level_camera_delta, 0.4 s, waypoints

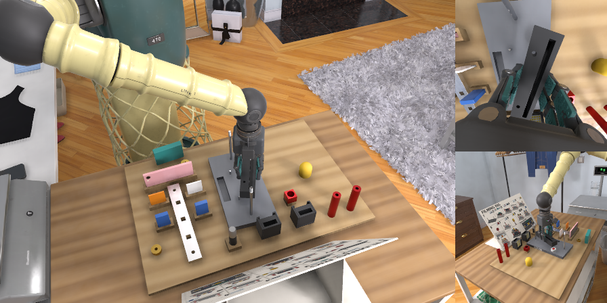R 26 794 679, 0 100 0, 100 0 -9, 40. Base. Camera 894, -3 73 69, 100 4 0

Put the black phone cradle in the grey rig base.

R469517498501460500490 B500500500
